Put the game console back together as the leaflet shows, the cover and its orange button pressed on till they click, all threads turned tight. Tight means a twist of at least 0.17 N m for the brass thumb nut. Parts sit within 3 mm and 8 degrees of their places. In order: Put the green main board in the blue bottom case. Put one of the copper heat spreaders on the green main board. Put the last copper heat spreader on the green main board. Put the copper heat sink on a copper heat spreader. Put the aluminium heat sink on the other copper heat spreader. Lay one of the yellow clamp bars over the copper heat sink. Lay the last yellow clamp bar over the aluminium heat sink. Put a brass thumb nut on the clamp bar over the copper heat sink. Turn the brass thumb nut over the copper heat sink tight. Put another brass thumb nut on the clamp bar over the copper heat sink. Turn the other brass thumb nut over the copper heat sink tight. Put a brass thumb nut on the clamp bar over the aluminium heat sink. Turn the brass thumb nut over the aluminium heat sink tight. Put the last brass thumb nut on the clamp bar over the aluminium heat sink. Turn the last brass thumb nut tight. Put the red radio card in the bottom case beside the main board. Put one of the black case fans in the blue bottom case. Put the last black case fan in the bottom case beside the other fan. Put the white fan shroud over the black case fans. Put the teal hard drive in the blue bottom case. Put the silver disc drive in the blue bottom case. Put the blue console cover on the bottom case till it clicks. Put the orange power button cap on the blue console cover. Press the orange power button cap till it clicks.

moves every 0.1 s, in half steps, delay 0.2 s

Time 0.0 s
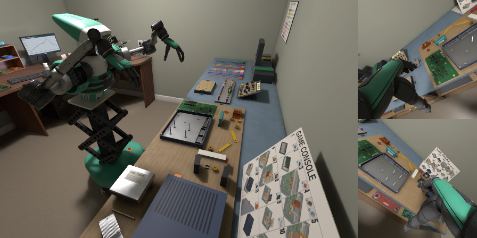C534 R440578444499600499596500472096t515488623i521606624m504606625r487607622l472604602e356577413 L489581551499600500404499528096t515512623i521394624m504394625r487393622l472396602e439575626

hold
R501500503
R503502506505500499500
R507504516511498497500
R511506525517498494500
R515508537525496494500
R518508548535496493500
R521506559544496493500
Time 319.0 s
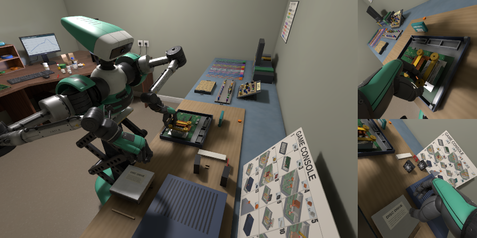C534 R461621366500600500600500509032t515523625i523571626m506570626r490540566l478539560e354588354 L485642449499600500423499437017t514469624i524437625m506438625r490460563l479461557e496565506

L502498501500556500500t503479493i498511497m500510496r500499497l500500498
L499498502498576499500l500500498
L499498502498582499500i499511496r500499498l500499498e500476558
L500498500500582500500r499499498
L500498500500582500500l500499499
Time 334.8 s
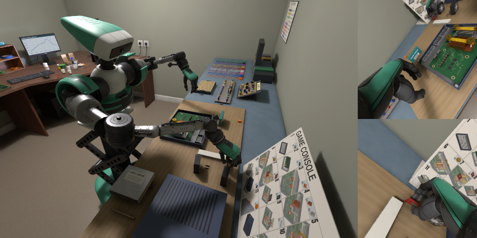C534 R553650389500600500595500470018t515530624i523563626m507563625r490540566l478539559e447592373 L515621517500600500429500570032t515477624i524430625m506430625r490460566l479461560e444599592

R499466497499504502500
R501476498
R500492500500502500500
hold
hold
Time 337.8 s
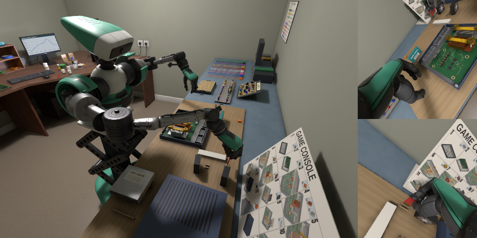C534 R553637388500600500594500466000t515540623i523552625m506553624r491541558l479541553e448586373 L515621517500600500429500570032t515477624i524430625m506430625r490460566l479461560e444599592

R456434544499500495500e474470473
R434466565500498493500e466482464
R420490576498498492500t504533482r500502499e465488465
R418496579498498492500
R417500581499498490500
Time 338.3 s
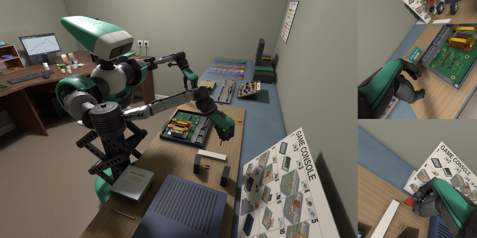C534 R543620399505600499594495466000t515540623i523552625m506553624r490542556l478542551e442578368 L515621517500600500429500570032t515477624i524430625m506430625r490460566l479461560e444599592

R417504581499498490500
R418502579499498490500e489494491
R418502579499498490500e497492498
R417502581499500490500e506494506
R419500582499498490500e516494516
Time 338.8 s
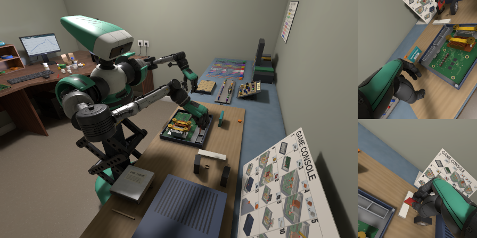C534 R524620417514599498594486468000t515540623i523552625m506553624r490543556l478542551e436577362 L515621517500600500429500570032t515477624i524430625m506430625r490460566l479461560e444599592

R419500582497498489500e523492520
R419502582497498489500e533494531
R419502582499498490500e539492540
R419502582500498493500e547494554
R419504582499500495500e555492565
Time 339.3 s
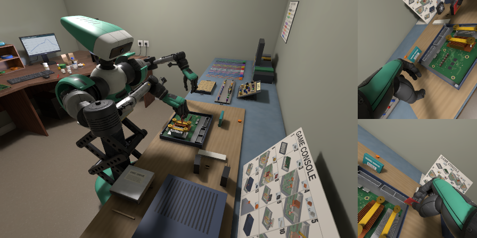C534 R500620440526597496592474470000t515540623i523552625m506553624r490543556l478542551e440575366 L515621517500600500429500570032t515477624i524430625m506430625r490460566l479461560e444599592

R421512579500500496500e551468579
R440542562499498497500e539454579
R462572540e532482563
R483582518e525520540
R494576503e517534522
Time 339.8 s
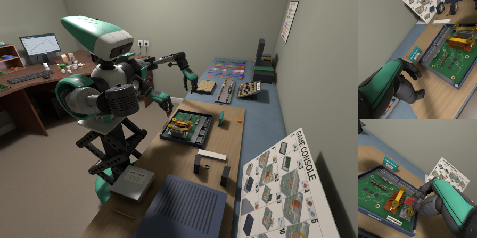C534 R482626458531595496590469471000t515540623i523552625m506553624r490543556l478542551e452569383 L515621517500600500429500570032t515477624i524430625m506430625r490460566l479461560e444599592

R498562499e512528512
R498546499e508522510
R500524500
hold
hold
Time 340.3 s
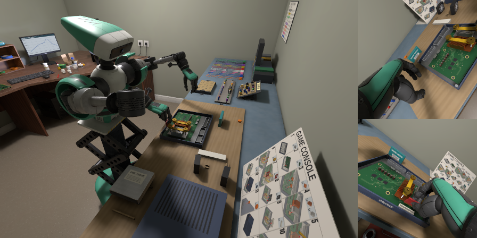C534 R481642459530595496591470471000t515540623i523552625m506553624r490543556l478542551e456574389 L515621517500600500429500570032t515477624i524430625m506430625r490460566l479461560e444599592

hold
R497500501502502501500
R495504504508506502500
R495506504510506503500
R496506502
R497504501
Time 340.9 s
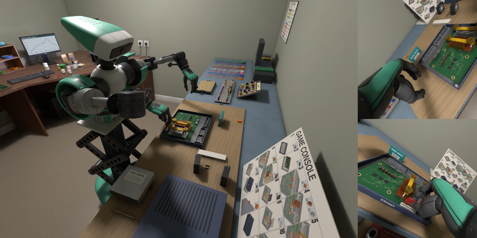C534 R480643460530596498590471468000t515540623i523552625m506553624r490543556l478542551e457576389 L515621517500600500429500570032t515477624i524430625m506430625r490460566l479461560e444599592

R500506500
R500506500
R500506500
R500504500
R500504500
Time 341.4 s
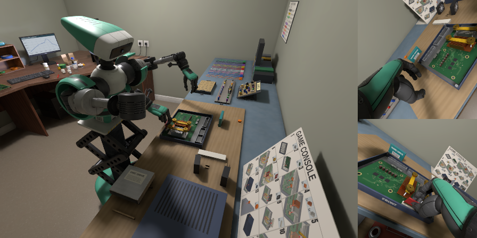C534 R480645460529596500590473467000t515540623i523552625m506553624r490543556l478542551e457578389 L515621517500600500429500570032t515477624i524430625m506430625r490460566l479461560e444599592

R498504499t504532483i495479489m499484490
R498504499
hold
R500500500
R500498500
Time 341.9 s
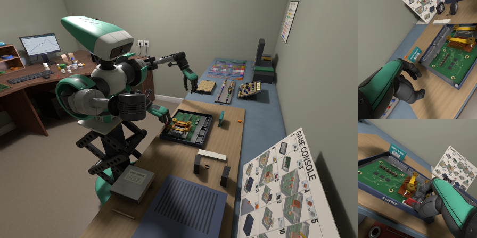C534 R480646460529596500590473467000t515540623i523552625m506553624r490543556l478542551e457578389 L515621517500600500429500570032t515477624i524430625m506430625r490460566l479461560e444599592

hold
hold
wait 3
R499500497
R499500495
R498500496497502501500
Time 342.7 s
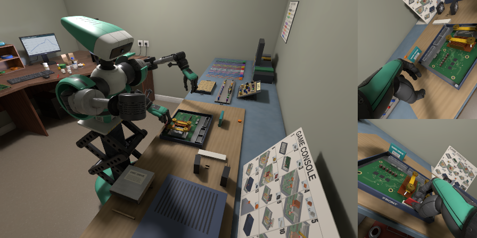C534 R480646460529596500590473467000t515540623i523552625m506553624r490543556l478542551e457578389 L515621517500600500429500570032t515477624i524430625m506430625r490460566l479461560e444599592

R500502500494502503500
R502502504491502504500
R502502504491502504500
R500500504
R496500502
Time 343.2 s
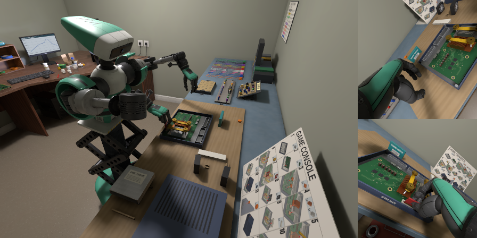C534 R480646460527596495590473467000t515540623i523552625m506553624r490543556l478542551e457578391 L515621517500600500429500570032t515477624i524430625m506430625r490460566l479461560e444599592

R496500502
R496500502
R499500502502500504500
R502500501504500509500
R506500497506500517500
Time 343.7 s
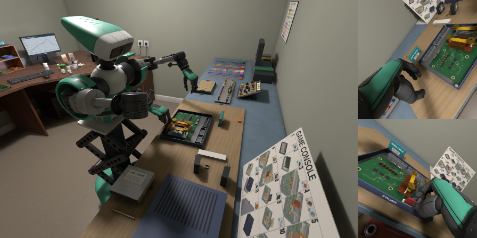C534 R479646460526596493590473467000t515540623i523552625m506553624r490543556l478542551e458579393 L515621517500600500429500570032t515477624i524430625m506430625r490460566l479461560e444599592

R509502496508500521500
R513502494509500524500
R513504494509500524500
R509506496506500517500
R504508498e497500494
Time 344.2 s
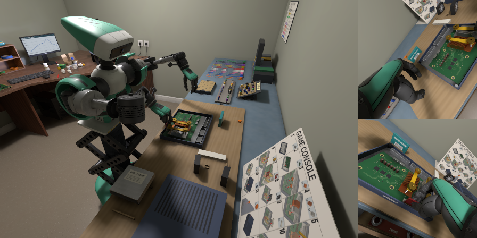C534 R480646460514599498593486466000t515540623i523552625m506553624r490543556l478542551e456580387 L515621517500600500429500570032t515477624i524430625m506430625r490460566l479461560e444599592

R503510499e500498500
R501508498500500500500
R501506498
hold
hold
